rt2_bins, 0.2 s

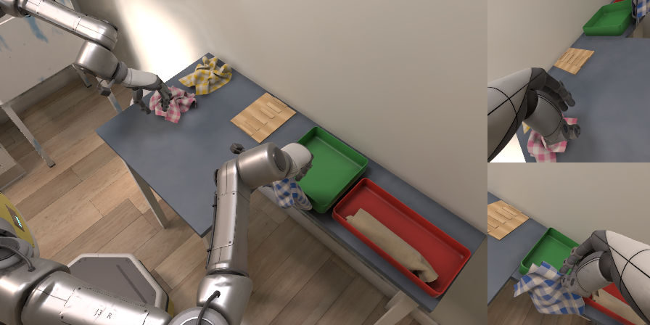R 686 -375 158, 4 8 -100, 100 0 4, 0, tips 18 46 133, 26 61 135, 6 61 134, -11 57 131. L 593 93 123, -3 -6 -100, -91 41 0, 33, tips 15 -26 134, 25 -75 135, 7 -76 135, -11 -76 131. Base. Camera 293 -709 968, 34 45 -83, 73 -68 -7

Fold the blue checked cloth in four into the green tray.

0 143 128 123 128 128 128 255 128 128 128 128 128 128 128 128 128 128 128 128 128 128 128 128 128 128 173 128 128 128 128 128 128 128 128 128 128 128 128 128 128 128
